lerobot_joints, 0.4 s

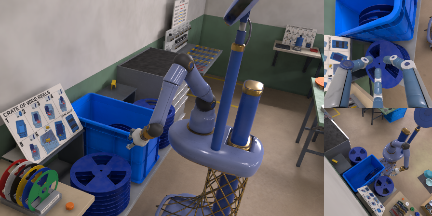R joints -62 35 10 117 -61 59 -28, 349 291 409, 60 -36 -71, -59 40 -70, 30, tips 0 -23 147, 20 12 146, -20 11 147. Torso joints 591. Base. Camera -183 1425 1293, 29 -83 -47, -92 -37 10
{"j1.pos": -62.2, "j2.pos": 35.1, "j3.pos": 9.5, "j4.pos": 117.4, "j5.pos": -61.1, "j6.pos": 59.5, "j7.pos": -28.4, "grip.pos": 21, "thumb_x.pos": 0.0, "thumb_y.pos": -22.7, "thumb_z.pos": 146.6, "index_x.pos": 19.6, "index_y.pos": 11.7, "index_z.pos": 146.4, "middle_x.pos": -19.7, "middle_y.pos": 11.3, "middle_z.pos": 146.9, "t1.pos": 590.6, "forward.pos": 0.0, "left.pos": 0.0, "turn_left.pos": 0.0}

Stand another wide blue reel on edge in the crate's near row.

{"j1.pos": -82.7, "j2.pos": 52.5, "j3.pos": 7.5, "j4.pos": 116.5, "j5.pos": -75.6, "j6.pos": 71.0, "j7.pos": -8.4, "grip.pos": 20, "thumb_x.pos": 0.0, "thumb_y.pos": -23.0, "thumb_z.pos": 146.8, "index_x.pos": 19.1, "index_y.pos": 11.4, "index_z.pos": 146.5, "middle_x.pos": -19.0, "middle_y.pos": 11.5, "middle_z.pos": 146.1, "t1.pos": 590.5, "forward.pos": 0.1, "left.pos": 0.2, "turn_left.pos": 0.0}
